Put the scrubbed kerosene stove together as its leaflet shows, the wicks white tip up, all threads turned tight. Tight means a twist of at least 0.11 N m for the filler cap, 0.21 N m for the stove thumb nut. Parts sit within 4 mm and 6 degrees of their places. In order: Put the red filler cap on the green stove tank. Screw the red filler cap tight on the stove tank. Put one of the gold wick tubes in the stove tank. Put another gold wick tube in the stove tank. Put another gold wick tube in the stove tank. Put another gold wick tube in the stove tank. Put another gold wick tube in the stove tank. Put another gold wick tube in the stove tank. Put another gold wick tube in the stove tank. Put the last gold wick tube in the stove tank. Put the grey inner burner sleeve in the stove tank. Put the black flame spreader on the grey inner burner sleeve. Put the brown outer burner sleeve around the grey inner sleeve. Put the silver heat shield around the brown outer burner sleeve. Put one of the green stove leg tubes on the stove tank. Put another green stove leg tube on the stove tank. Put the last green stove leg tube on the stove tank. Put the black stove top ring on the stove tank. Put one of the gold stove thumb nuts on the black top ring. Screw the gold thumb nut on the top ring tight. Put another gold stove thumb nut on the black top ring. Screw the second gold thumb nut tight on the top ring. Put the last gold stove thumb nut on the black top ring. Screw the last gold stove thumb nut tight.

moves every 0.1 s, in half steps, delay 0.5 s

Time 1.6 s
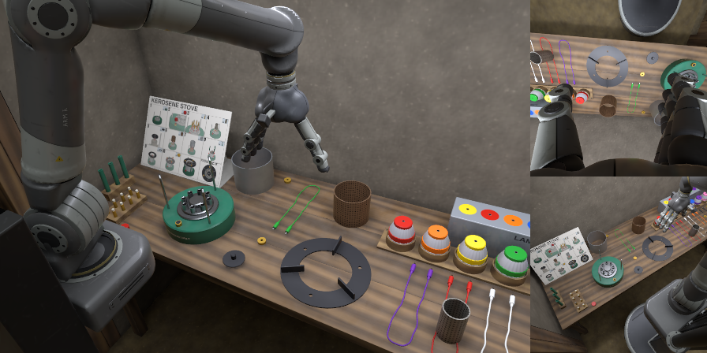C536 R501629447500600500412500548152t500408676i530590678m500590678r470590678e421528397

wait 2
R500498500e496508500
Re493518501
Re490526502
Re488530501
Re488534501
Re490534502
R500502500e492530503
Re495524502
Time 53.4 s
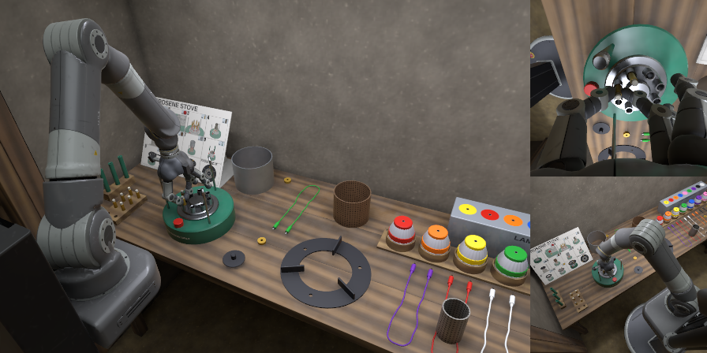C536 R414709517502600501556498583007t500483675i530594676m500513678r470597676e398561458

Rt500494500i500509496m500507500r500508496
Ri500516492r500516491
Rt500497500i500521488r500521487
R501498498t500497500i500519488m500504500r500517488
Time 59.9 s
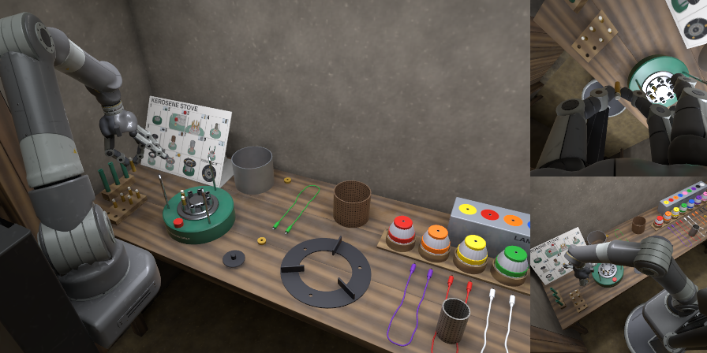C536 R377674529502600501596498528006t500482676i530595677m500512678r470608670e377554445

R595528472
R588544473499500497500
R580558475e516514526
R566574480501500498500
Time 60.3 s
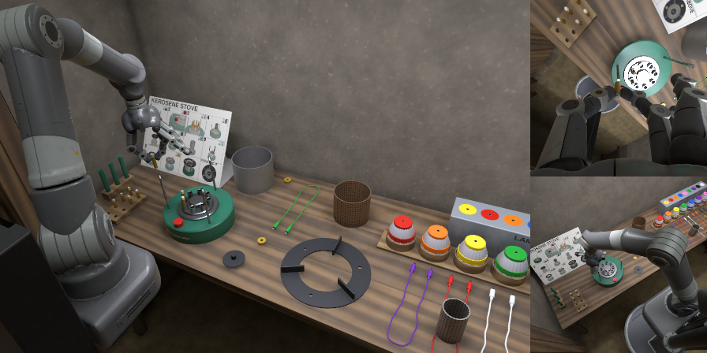C536 R399669523503600501596497528006t500482676i530595677m500512678r470608670e385549439

R550582485
R532580489501500498500
R517572493
R506556496
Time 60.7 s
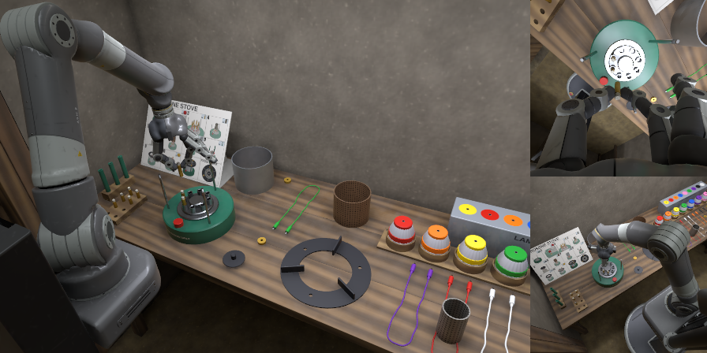C536 R419677517504600501596496528006t500482676i530595677m500512678r470608670e391549440

R502540501502500496500
R500524500
R498510499
R500502500
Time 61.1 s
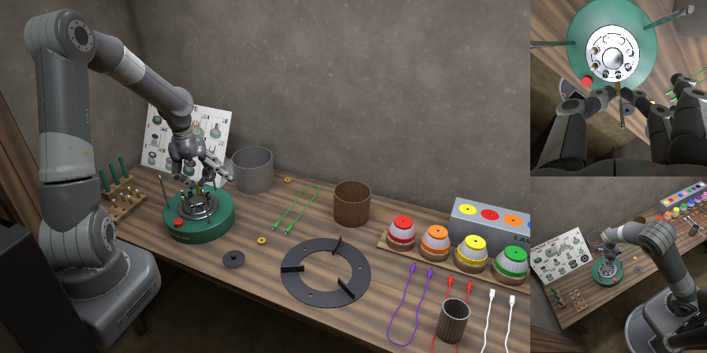C536 R429694514504600501596496528006t500482676i530595677m500512678r470608670e395554449

hold
hold
hold
R502502501499500506500
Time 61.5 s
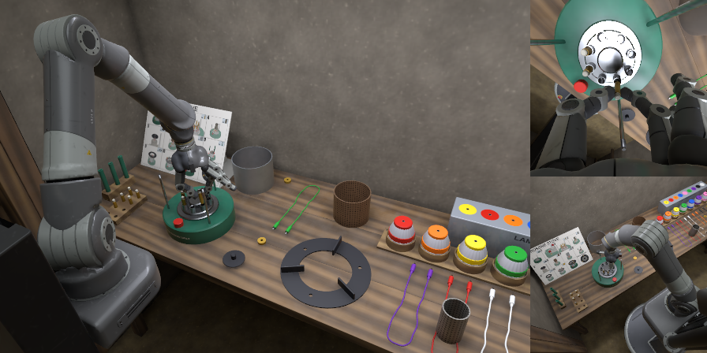C536 R429702514506600501596494528006t500482676i530595677m500512678r470608670e396559455

R503506504497500510500
R504518504
R502528501
R498528499
R500522500
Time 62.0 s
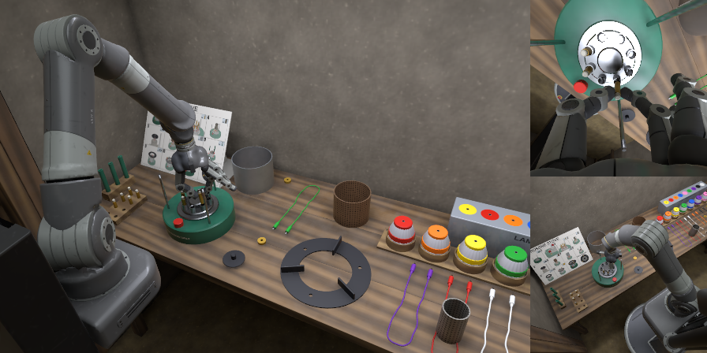C536 R429702514505600502596495528006t500482676i530595677m500512678r470608670e396559455

R501514498
hold
R500500500
hold
